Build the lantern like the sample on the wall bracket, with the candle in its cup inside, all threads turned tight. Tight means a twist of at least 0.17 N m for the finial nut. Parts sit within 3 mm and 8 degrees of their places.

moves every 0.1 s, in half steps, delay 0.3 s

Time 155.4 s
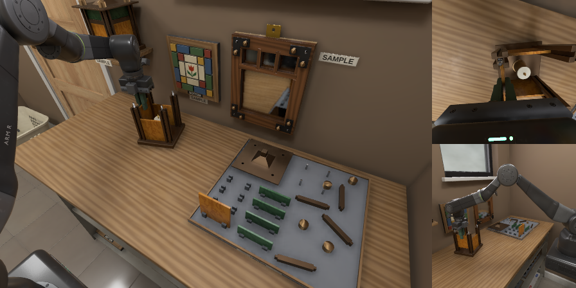C541 R427620438501600500598499479005e410519357

hold
hold
R499500496500500500511
hold
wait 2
R502498498
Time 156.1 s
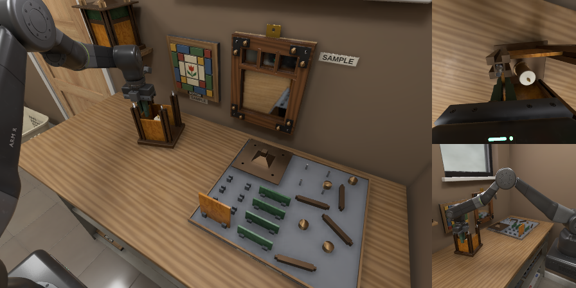C541 R427626439501600500598499479005e410522359

R502496498
hold
hold
hold
hold
R500482498
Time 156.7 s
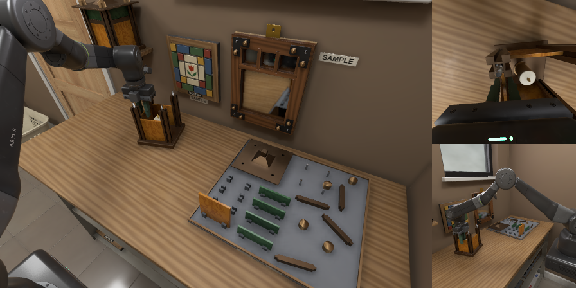C541 R427626438501600500598499479016e410522359

R502462498500500500504
R503432493500496500500
R509414484500492500500
R524412460500484500500
R543430434500474500500
R559456410500466500500
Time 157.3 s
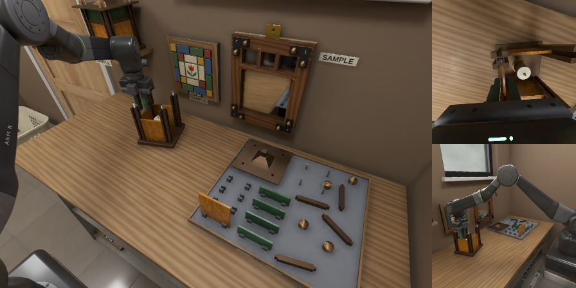C541 R427616438501600500598499481018e410519356

R567480398500462500500
R570496394500462500500
R572504393500462500500
R571506391498462500500
R569506392498462500500
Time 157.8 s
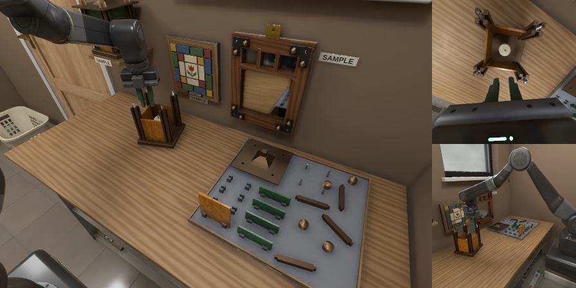C541 R440604418501600501600499509020e416501341

R570506394500460500500
R570506394500460498500
R570508394500460498500
R570508394498462500500
R570508394498462500500
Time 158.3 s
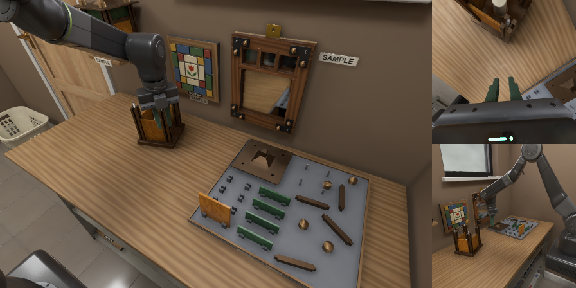C541 R460606389500600501590500543020e425490326

R570506394500464498500
R568508394500466498500
R568508394500468498500
R568512396498470500500
R565516401498474500500
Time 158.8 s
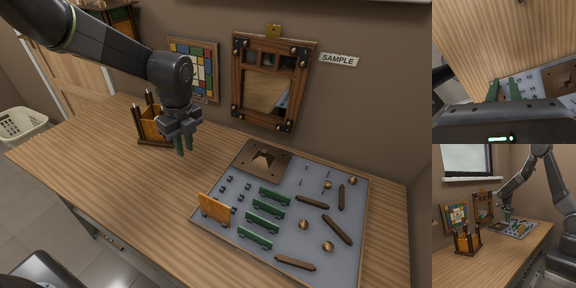C541 R477608364500600500572500569020e433485313

R552526418500482498500
R537532441500490498500
R520532467
R509526486
R501514496
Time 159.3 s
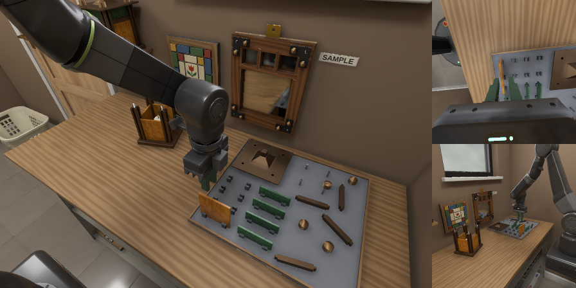C541 R495613336500600501552500585020e443484305

hold
hold
hold
hold
hold
R496500501
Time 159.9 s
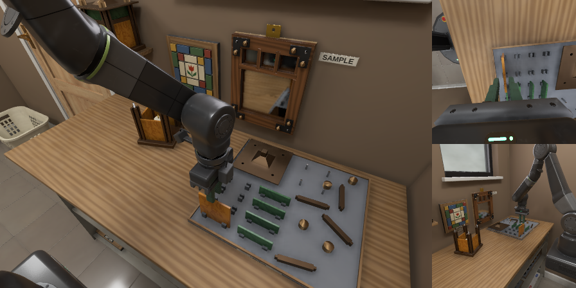C541 R497618333500600500552500586020e447486306

hold
hold
R498498500
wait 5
R498510498
R498522498500498500500
R500536498
R500542498
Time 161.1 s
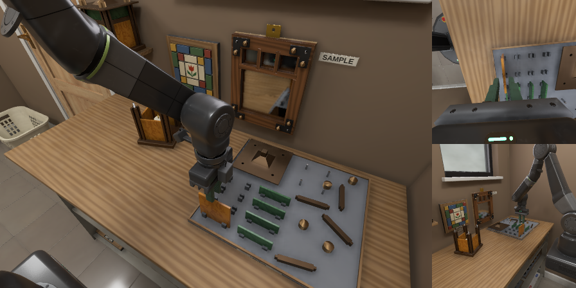C541 R497618334500600500552500586020e447486306

R498534498
R498522500
R498510498
R500504498
hold
